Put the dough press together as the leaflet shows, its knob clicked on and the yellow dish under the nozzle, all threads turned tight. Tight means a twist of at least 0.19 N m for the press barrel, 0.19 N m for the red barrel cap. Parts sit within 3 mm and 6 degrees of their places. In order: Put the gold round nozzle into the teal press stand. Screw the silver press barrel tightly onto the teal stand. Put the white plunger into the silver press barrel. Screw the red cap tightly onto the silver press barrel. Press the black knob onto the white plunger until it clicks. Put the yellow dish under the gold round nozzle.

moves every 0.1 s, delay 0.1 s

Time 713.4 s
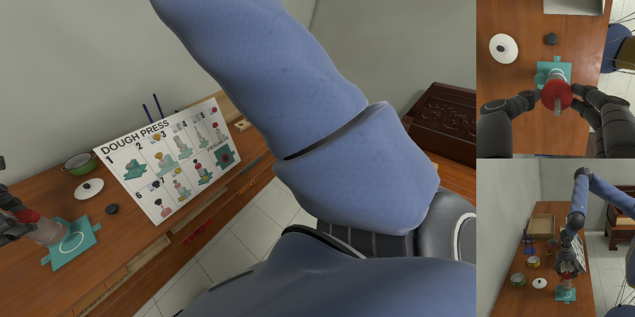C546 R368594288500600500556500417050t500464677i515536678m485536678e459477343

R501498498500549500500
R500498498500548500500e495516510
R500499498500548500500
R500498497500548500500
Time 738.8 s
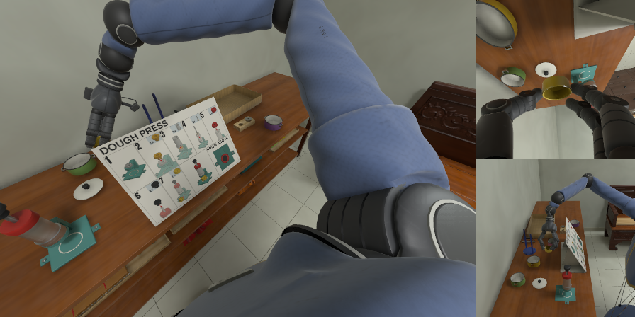C546 R383583349453579461549487414045t500466677i515536679m485530678e534505394

R488476453500512501500t500505500i500493499m500499500
R496483449500512500500t500507499i500491498m500498500
R506493448500512500500t500508498i500490498m500497499
R514501447500511501500t500506498i500492498m500499499e492490494
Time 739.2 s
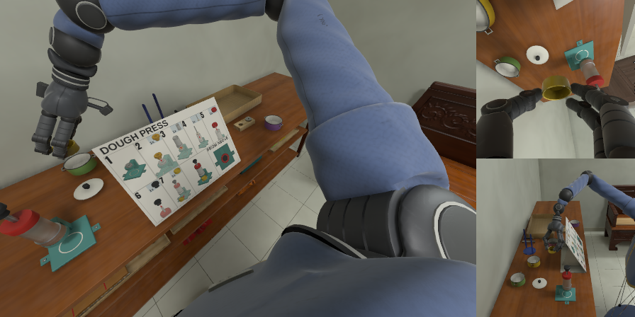C546 R377572326445579472530487405044t500466677i515535679m485530678e525497390

R521510451499511501500t500504499i500493499m500501500e494491494
R525516454499512500500t500503500i500494499
R523525458500512500500t500502500m500502501
R518533461500511499500
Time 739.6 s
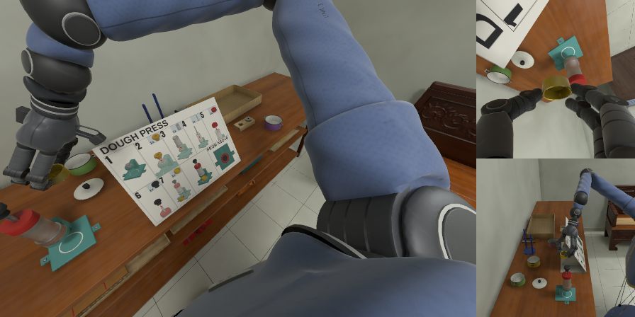C546 R387578306440578482512487402045t500465677i515535679m485530677e520492387

R512540466500511499500i500495499m500502500e462501491
R506544471500512499500e454503488
R501547475500512500500t500502499e447508486
R496549479500512500500e443513483
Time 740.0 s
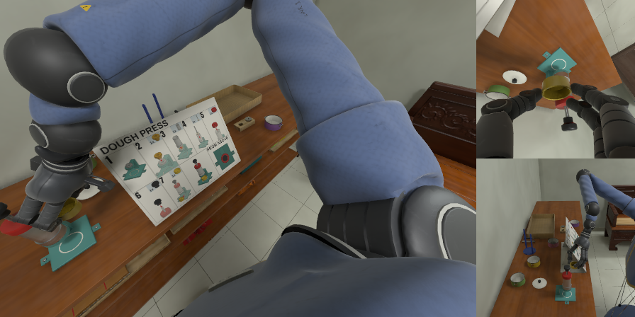C546 R391596293439579493494487401046t500465677i515535679m485532677e499493381

R493550483500512500500t500504499i500494499e441517480
R491550486500512500500t500507499i500493499m500498500e441520477
R490543489500510500500t500510498i500491498m500495499
R491536491500508499500t500509498i500490498
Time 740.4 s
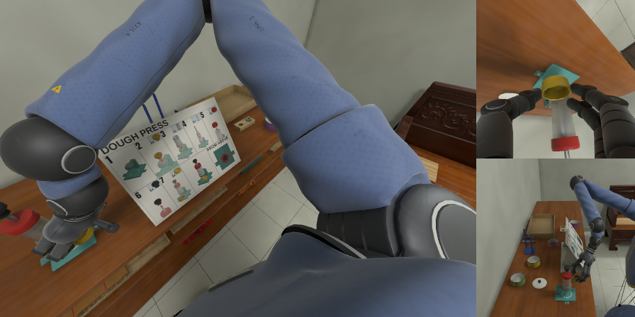C546 R389616287438578503478486403046t500465677i515535678m485532677e479499374

R494524494501506499500t500507498i500491498m500498499
R497513497501504500500t500504499i500493499m500501501
R499504498t500503499i500494499m500503501
Rt500502500m500503501
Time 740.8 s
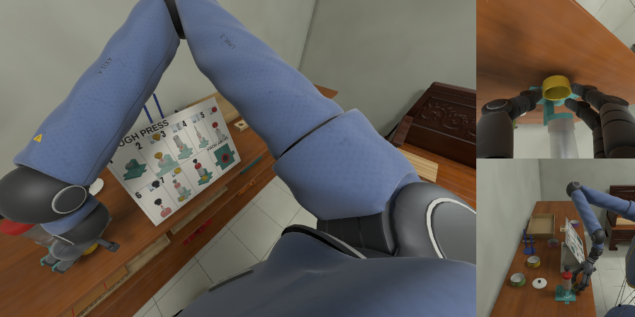C546 R386628285439579509469487406043t500466677i515535679m485528677e466505368

R500499499i500495499
Rt500502500m500502500
R498500499
R490500498m500502500
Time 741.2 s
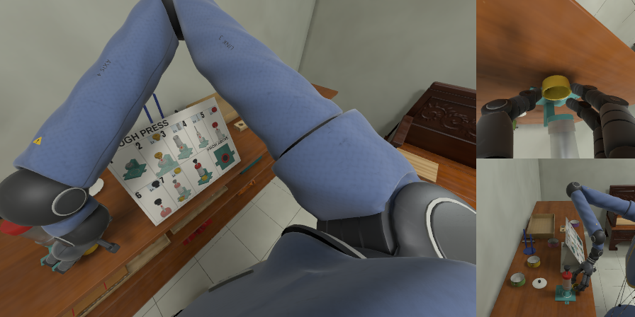C546 R386628285439579509469487406046t500465677i515535679m485531678e465505368

R482500498e495503497
R476499501t500503499
R474499503t500504499i500494499m500499500
R475499505t500505499m500498500
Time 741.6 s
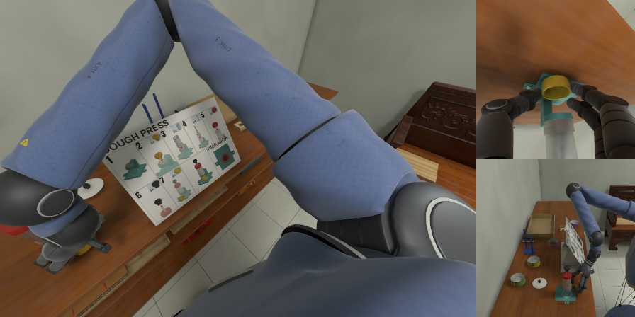C546 R378628286439579509469487406047t500465677i515535679m485532678e463507367

R477499506t500506499i500493499m500497500
R483501505
R491503502t500505499m500498500
R497502500t500503499i500494499m500501500
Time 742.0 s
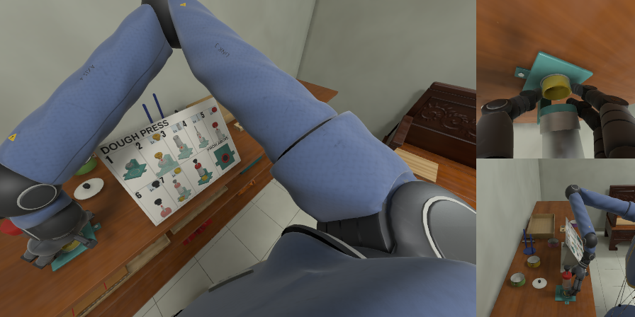C546 R369629288439579509469487406045t500466677i515535679m485531678e463509367

Rt500502499i500495499
Rm500502500
hold
Rt500502500i500496499
R500500499t500501500i500499500
Rt500499500i500501500
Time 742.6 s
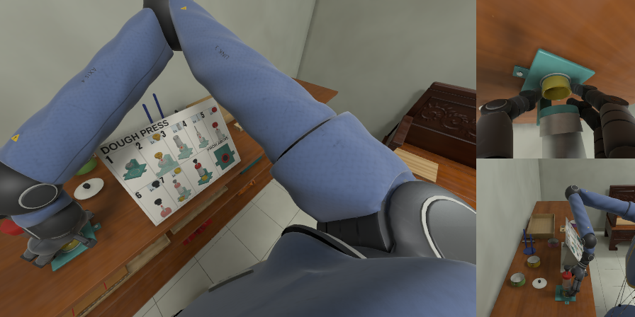C546 R369630288439579509469487406048t500464677i515537679m485532678e463511368

Rt500498500i500502500m500502500
Rt500496500i500503500m500503500
Rt500495500i500504500m500505500
Rt500494500i500505500m500508500
hold
Ri500502500
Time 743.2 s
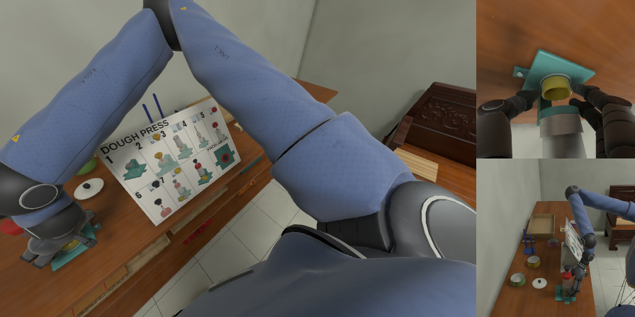C546 R369630288439579509469487406060t500458677i515541679m485539678e463511368

hold
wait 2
R509498497
R519496496e505492500
R528493494
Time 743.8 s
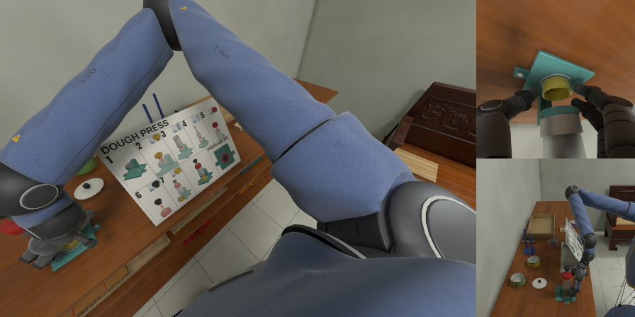C546 R372629288439579509469487406062t500457677i515542679m485541678e464509367

R532491493
R533487494500501498500
R532479494500500496500t500496500i500504500m500504501
R526467494500500494500t500488500i500512500m500513501e519464496
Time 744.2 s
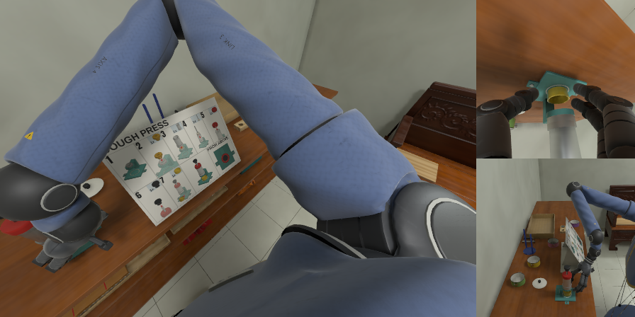C546 R385624286440579509468487406062t500457677i515542679m485541678e468500367

R520458495499500492500t500480500i500520500m500521500e525458495
R516453496499500491500t500475500i500525500m500526500e530458496
R514453496499500491500t500475500i500527499m500527499e530463496
R512458496499500492500t500472499i500528499m500522500e527470497
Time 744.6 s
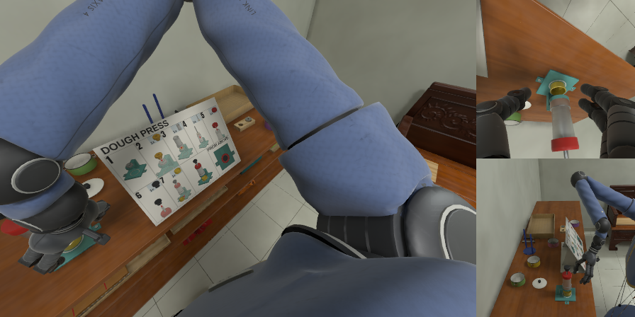C546 R395607284449585508467489406107t500435677i515564679m485564679e479482364

R509466497499500493500t500478500i500523499m500516501e522478498
R505477498499500495500t500485499m500512500e515486499
R502487498499500497500t500495500i500505500m500509499
R500494498t500498500
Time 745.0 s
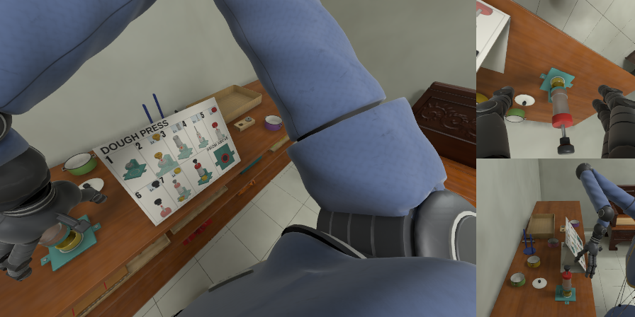C546 R398595284456589507466491406152t500409677i515591678m485586679e486474363

hold
hold
R500499499m500501500
hold
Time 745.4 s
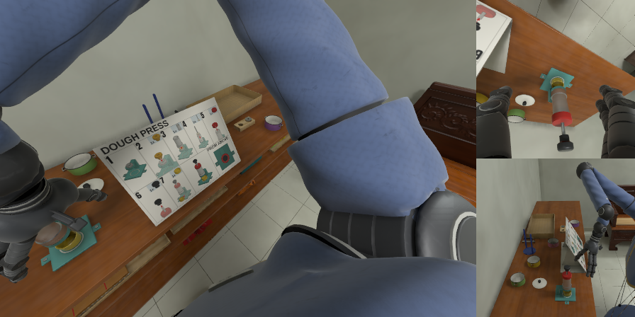C546 R399594283457590507466491406152t500408677i515591678m485590678e486474363

hold
hold
hold
hold
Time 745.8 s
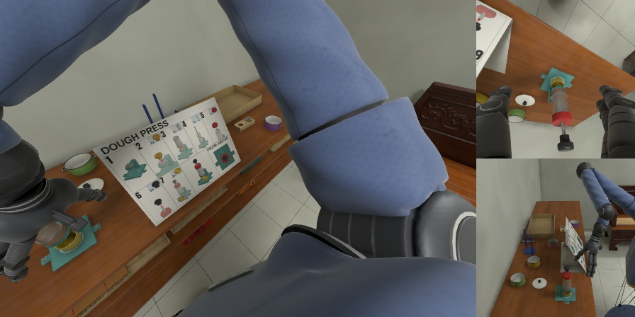C546 R399594284456590507466490406152t500408677i515591678m485591678e486474363

hold
hold
hold
hold
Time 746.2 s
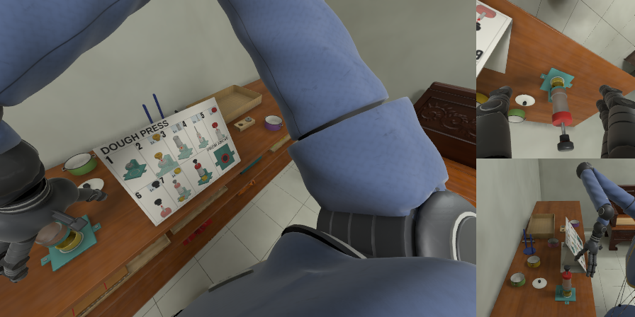C546 R399594284456590507466490406152t500408677i515591678m485591678e486474363

done
